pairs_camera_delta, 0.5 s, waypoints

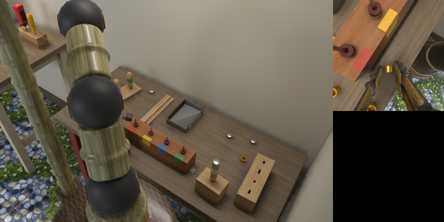R -178 147 1313, 25 69 68, -2 71 -71, 31. Camera 1871, 1 -70 -72

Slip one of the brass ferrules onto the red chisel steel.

position x=+0 y=+0 z=+0 grip=-31
